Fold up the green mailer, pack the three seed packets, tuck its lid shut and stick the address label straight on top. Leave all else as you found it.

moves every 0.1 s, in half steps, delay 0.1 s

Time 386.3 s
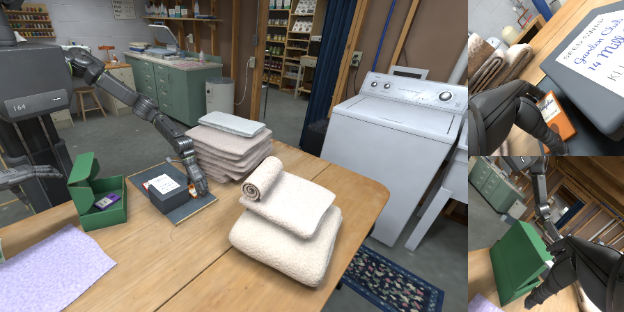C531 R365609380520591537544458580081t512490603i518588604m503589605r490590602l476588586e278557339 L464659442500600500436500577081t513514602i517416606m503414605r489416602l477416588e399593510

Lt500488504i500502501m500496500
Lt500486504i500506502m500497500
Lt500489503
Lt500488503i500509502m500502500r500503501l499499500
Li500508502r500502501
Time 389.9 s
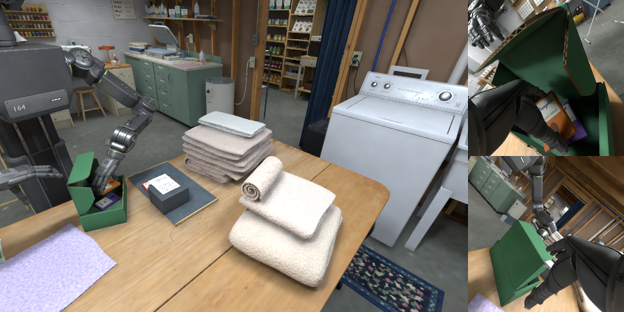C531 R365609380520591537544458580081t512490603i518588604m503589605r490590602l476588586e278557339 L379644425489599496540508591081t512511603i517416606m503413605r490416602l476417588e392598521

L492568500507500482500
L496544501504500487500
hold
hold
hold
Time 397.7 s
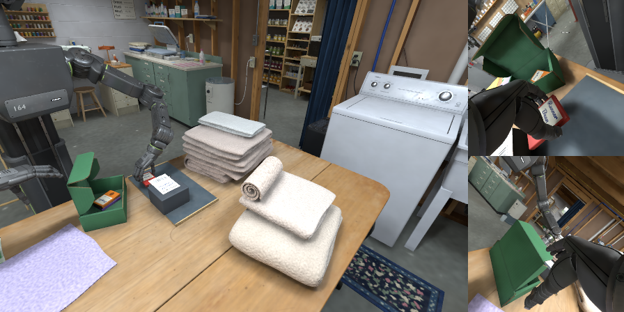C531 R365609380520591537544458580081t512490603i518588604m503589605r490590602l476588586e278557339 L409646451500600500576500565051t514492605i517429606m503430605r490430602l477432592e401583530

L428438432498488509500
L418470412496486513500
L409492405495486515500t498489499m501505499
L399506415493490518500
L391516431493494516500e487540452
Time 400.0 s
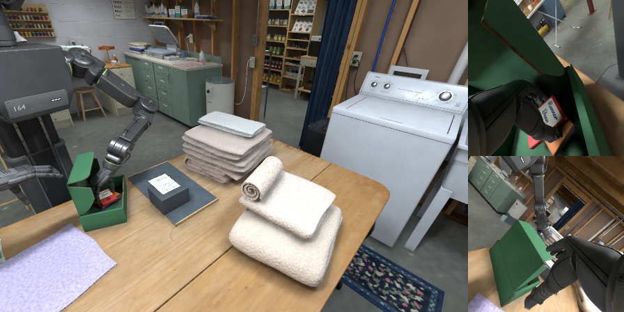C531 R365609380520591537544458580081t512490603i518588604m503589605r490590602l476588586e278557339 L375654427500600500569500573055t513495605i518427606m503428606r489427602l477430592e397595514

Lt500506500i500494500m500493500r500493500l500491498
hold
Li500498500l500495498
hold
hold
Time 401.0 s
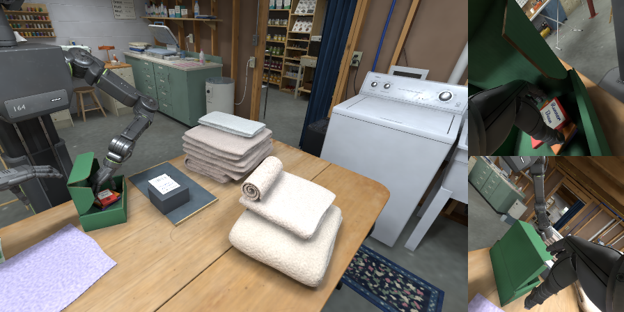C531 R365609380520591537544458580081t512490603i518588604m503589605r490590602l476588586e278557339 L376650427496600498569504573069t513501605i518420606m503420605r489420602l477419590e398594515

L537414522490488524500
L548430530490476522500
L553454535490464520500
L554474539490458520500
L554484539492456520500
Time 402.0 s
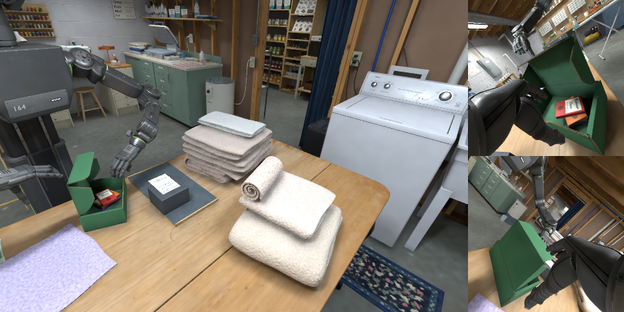C531 R365609380520591537544458580081t512490603i518588604m503589605r490590602l476588586e278557339 L393634438474594477528530591069t513501605i518420606m503420605r489420602l477419590e395587538

L552492539493456518500
L550492537491458518500
L536494528494468513500
hold
hold
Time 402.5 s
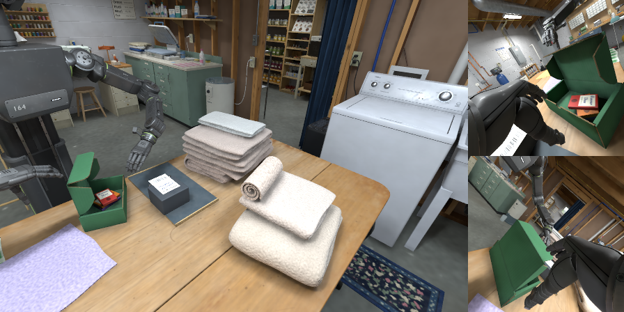C531 R365609380520591537544458580081t512490603i518588604m503589605r490590602l476588586e278557339 L403632445472589465498536593069t513501605i518420606m503420605r489420602l477419590e391584547

hold
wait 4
L496500501
hold
hold
hold
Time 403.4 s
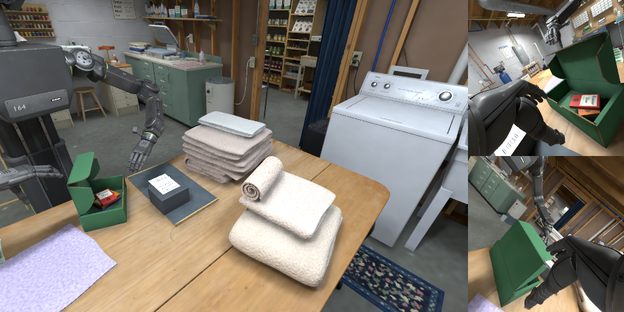C531 R365609380520591537544458580081t512490603i518588604m503589605r490590602l476588586e278557339 L403633445472589465496536593069t513501605i518420606m503420605r489420602l477419590e391583548

hold
Lt500501500i500498500m500499500
Lt500504500i500495500m500497500r500498500
Lt500507499i500492499m500493500r500495500l500497499
Lt500508499i500493499m500492500r500492500l500495497
Lm500493500r500492500l500494497
Ll499495497
Ll500497499
hold
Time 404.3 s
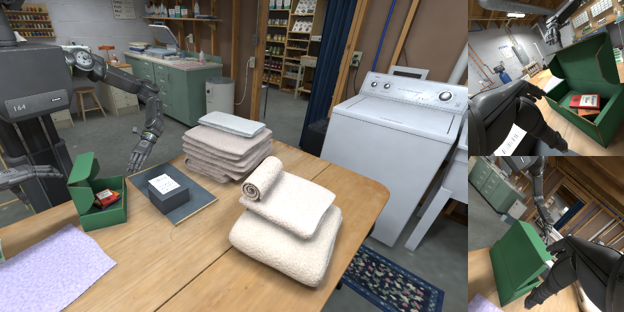C531 R365609380520591537544458580081t512490603i518588604m503589605r490590602l476588586e278557339 L403633445472589465496536593081t513510603i518413605m503411606r489410602l477413586e391583548

hold
L500498502 B500499500
R500498502 L504498501 B499498501
R503500504 L507498503500502500500 B498496503
R505500505500502500500 L509498502 B497495504
R507498507 L511498502 B496493505
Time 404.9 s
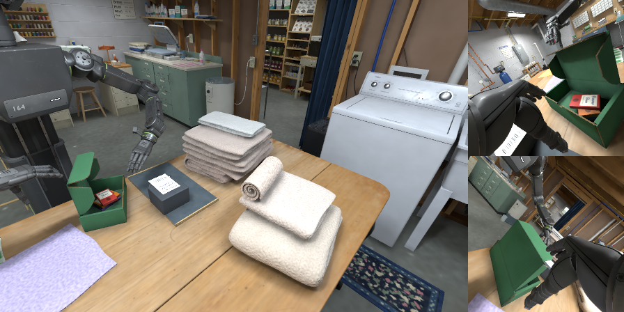C531 R365609380520591537543458580081t512490603i518588604m503589605r490590602l476588586e278557338 L403633445472589465496536593081t513510603i518413605m503411606r489410602l477412586e390583548

R509498506 L515498503498502500500 B495492505
R512498508500502500500 L519498503500504500500 B494490506
R514500510500504500500 L521500504 B494489507
R516500511 L525498505500504498500 B493488508
R516500511500506500500 L527500505500504498500 B493487508
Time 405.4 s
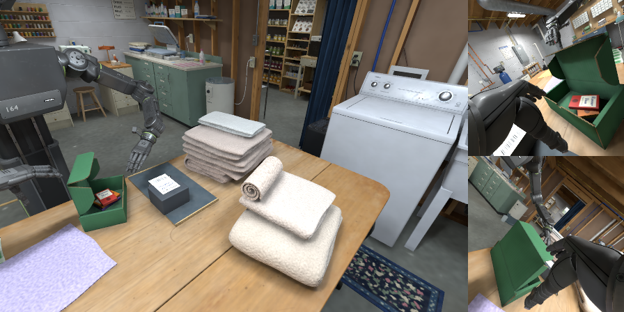C531 R364609380520591537543458580081t512490603i518588604m503589605r490590602l476588586e278558335 L402633445472589465496536593081t513510603i518413605m503411606r489410602l477412586e385584546

R518498511 L530498507500504500500 B493487509
R519498513500506498500 L530498507500504500500 B492486509
R521498512 L532500506500506500500 B492485510
R519498515500506498500 L532498506 B492485510
R519498513 L532498506500506500500 B492485510
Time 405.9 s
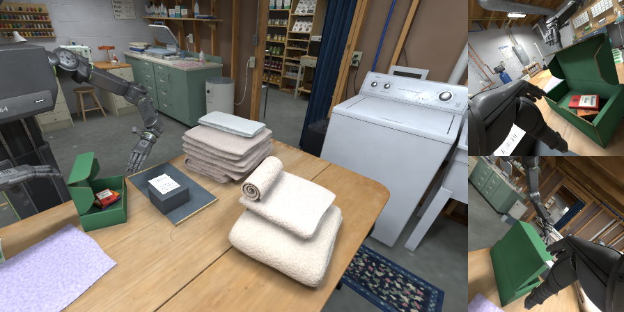C531 R364609380520591537543458580081t512490603i518588604m503589605r490590602l476588586e278558330 L402633445472589464496536593081t513510603i518413605m503411606r489410602l477412586e377585542

R521500514500506500500 L534500506 B491485510
R521498514 L532500508500504500500 B491485510
R519498515500506500500 L532498506500504498500 B492485509
R519498513 L530498507500504498500 B492486509
R519500513500504500500 L529498505500504500500 B493487509
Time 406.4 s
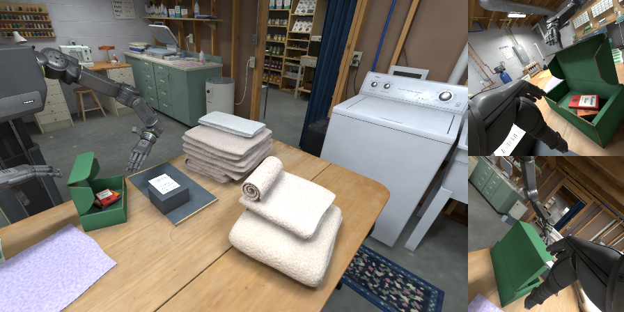C531 R364609380520591537543458580081t512490603i518588604m503589605r490590602l476588586e279559325 L402633445472589464496536593081t513510603i518413605m503411606r489410602l477412586e369586536

R518500511500504500500 L527498505500504500500 B493488508
R516498511500504500500 L525498505500504500500 B494488507
R514498510500504500500 L523500504500504500500 B494489507
R512498510 L519500505 B495491506
R510498508500504498500 L517498503500504500500 B496493505
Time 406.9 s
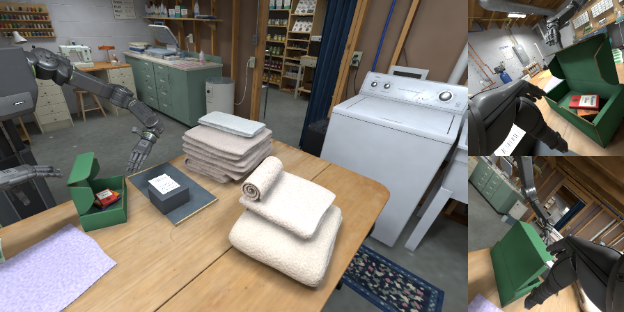C531 R365609380520591537543458580081t512490603i518588604m503589605r490590602l476588586e281560321 L403633445472589464496536593081t513510603i518413605m503411606r489410602l477412586e363586531

R508498509 L513498506 B497494504
R507500507500502500500 L511500504 B497495503
R505500505 L507500503
B499499501
hold
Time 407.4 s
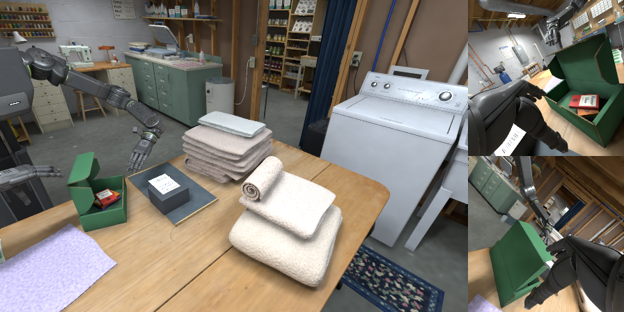C531 R365609380520591537543458580081t512490603i518588604m503589605r490590602l476588586e281561319 L403633445472589464496536593081t513510603i518413605m503411606r489410602l477412586e361586528

hold
hold
L498498500
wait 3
Re498512502
Re493528505
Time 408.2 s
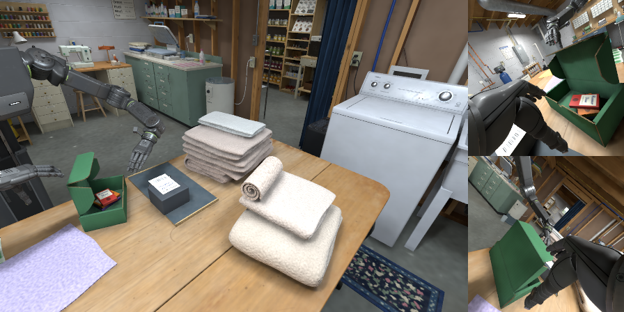C531 R365609381520591537543458580081t512490603i518588604m503589605r490590602l476588586e282561319 L403633446472589464496536593081t513510603i518413605m503411606r489410602l477412586e361586528

Re492542510
Re488552512
Re488554514
Re489556518
hold
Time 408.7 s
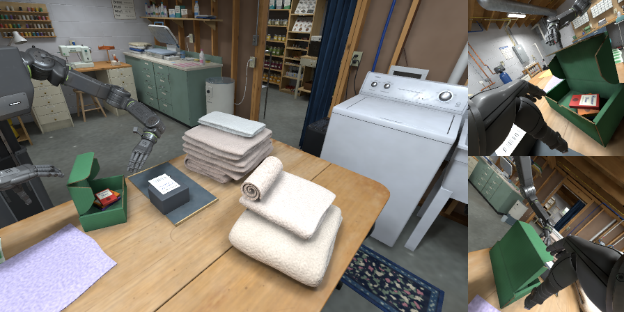C531 R365609381520591537543458580081t512490603i518588604m503589605r490590602l476588586e280568321 L403633446472589464496536593081t513510603i518413605m503411606r489410602l477412586e361587528

hold
hold
hold
hold
R478514524498504500500 L500504498491490508500t500493501i500502500m500503499r500503500l500501501
R458532549498508500500 L499510494485482517500t500491501i500505500m500508499r500508500l500505503
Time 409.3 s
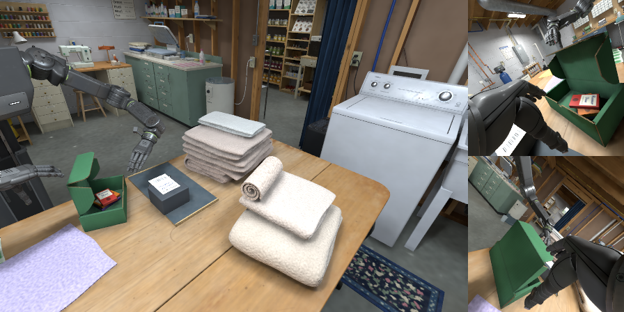C531 R365609381520591537543458580081t512490603i518588604m503589605r490590602l476588586e278572323 L403633446472589464496536593081t513510603i518413605m503411606r489410602l477412586e361586527

R437548575496510503500 L499516492478474524500t500491501i500504500m500511500r500511500l500508504
R425556587496512503500 L499518492475470527500t500494500i500500499m500506500r500504500l500505502
R420560594496512503500 L500520492473468528500m500505500r500504500l500503502
R424558592496512503500 L500520492473468528500i500497498m500502500r500502500l500501501
R441554588498510500500 L500522490473468528500t500497500i500494498m500501500
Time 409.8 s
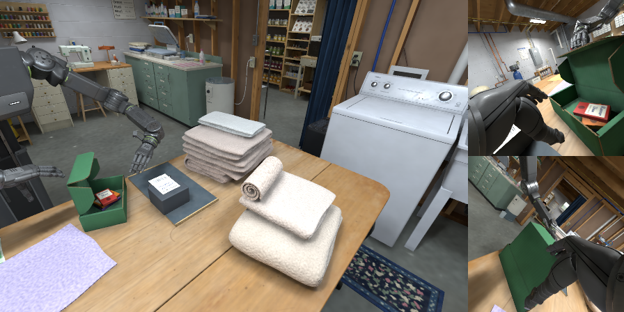C531 R355618393521592533549461578081t512490603i518588604m503589605r490590602l476588586e273573323 L403635444466579448476546586066t513500604i517421607m503421605r489419602l477419589e357592527

R464548578498508500500 L500522490475468527500t500493501i500497499m500502500
R493540562498506500500 L498522490475470527500t499500500i500497498m500501500r500501500
R516530544 L498524488475470527500
R521518525 L492532479478474524500i500497498m500499500
R514508512 L484542468481478520500t500502500i501496498
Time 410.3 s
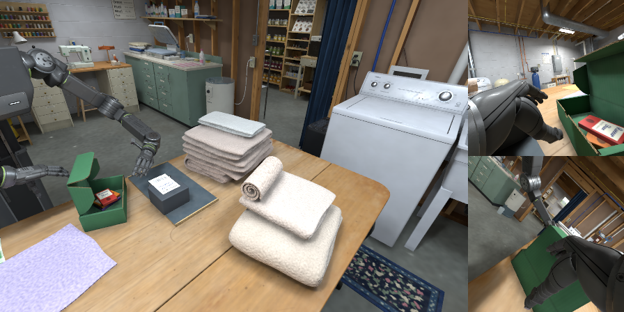C531 R348628407522593531554462575081t512490603i518588604m503589605r490590602l476588586e274581326 L403639441466561428450553569063t513497605i517421607m503423605r489422602l477422590e350600524

L479546463488486512500i501496498
L477542466i501496498
L485528476t500496500i500494498m500501500
Lt500491500i500497499m500503500
Lt501487500i500499500m500504500
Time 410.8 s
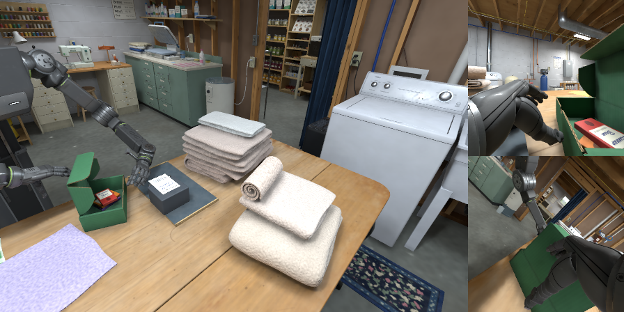C531 R350629409522593530554463575081t512490603i518588604m503589605r490590602l476588586e276583328 L401647435468551420439554559065t512498604i518420607m503422605r489422602l477422590e345606517

Li500501500
Lt500508500i500501499m500498500
Li500500499
R502500502 Li500499498
R511500502 L498500498i500500499
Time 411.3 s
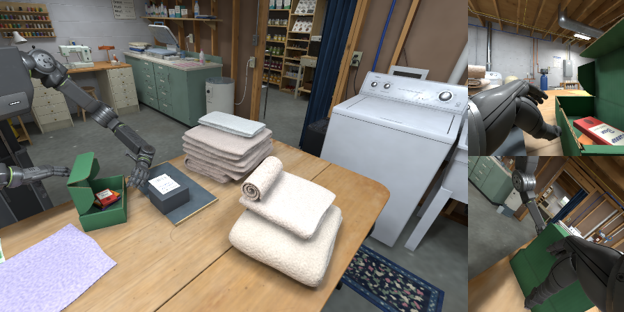C531 R350629409522593530554463575081t512490603i518588604m503589605r490590602l476588586e276583328 L400647434468552420439553559060t513495605i518422606m503424605r489422602l477422590e345607516

R517500505504500497500 Lt500501500i500501499
R522502506505502495500 Li500501500
R524504510509502494500
R529506513511500492500
R533510514513500492500
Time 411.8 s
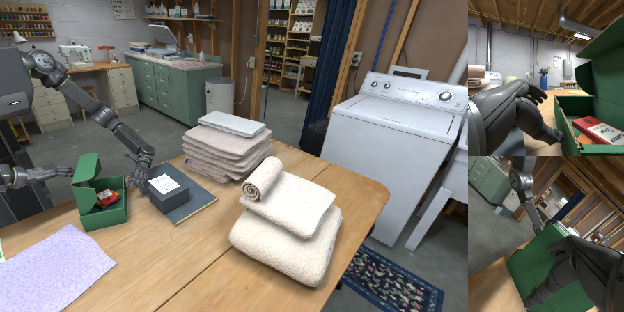C531 R354629410524592532554460574081t512490603i518588604m503589605r490589602l476588586e278584328 L400648434468552420439553559064t512499605i518422605m503423605r489422602l477422590e345607516

R536514516514500489500r499502500
R536518516514500489500
R536522516514500489500
R536524516512502490500r499501500 Lt502501500
R533526514512502490500
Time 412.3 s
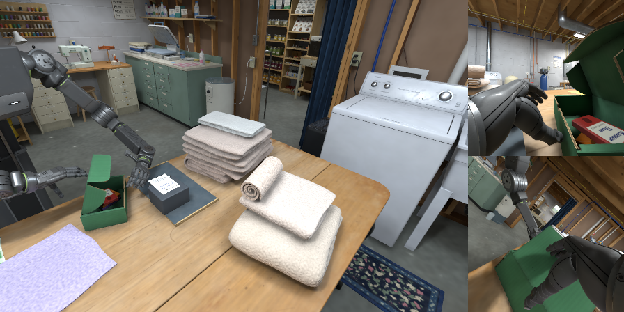C531 R361631413529586541550449570081t512490603i518588604m503589605r490590602l476588586e283587331 L400647434468552421439553559064t511499605i518422605m503423605r489422602l477422590e345607516

R531528514514502489500
R529532513514500489500 Lt503501499
R529534513514500489500 L494496499500500492500
R527536511514500489500r499499500 L491494498504500479500t504501500
R520530510511500492500 L487490496506500464500t504501500
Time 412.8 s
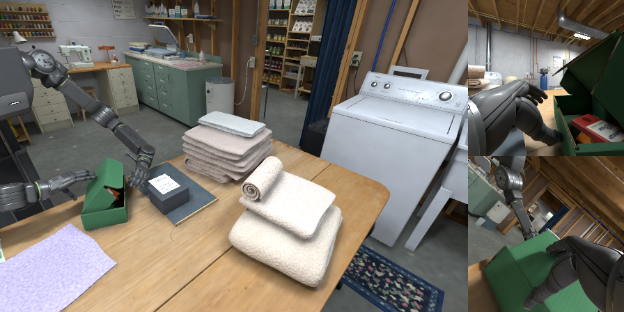C531 R367637416536579549546439565081t512490603i518588604m503589605r490592602l476588586e281599341 L400647434469552421440554559064t511499604i518422605m503423605r489422602l477422590e345607516

R512520508507502495500r499498500 L485490497508500456500
Rm500501500r500499500 L483490497509500451500t504501500
L483490497509500451500
R500502500 L481492495509500451500
Rm499501500 L481492495507500452500t503501501
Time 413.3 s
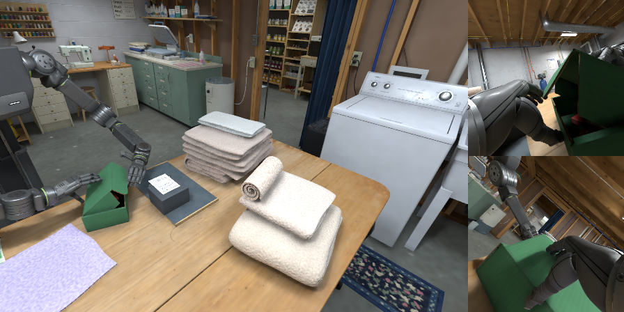C531 R370640417539575554544434561081t512490603i518588604m504589605r489590602l476588586e280606348 L399646433485563424456565563064t513499604i517422605m503423605r489422602l477422590e341608520

L481494495507500452500
R502504502496500503500 L481494495507500452500
R503504504495498505500m498499501r499498501 L479496496509500451500t502500500
R505506503493500505500 L479496496509500451500i503496499
R505506503489500508500m497498501r499497502 L481496497506500458500
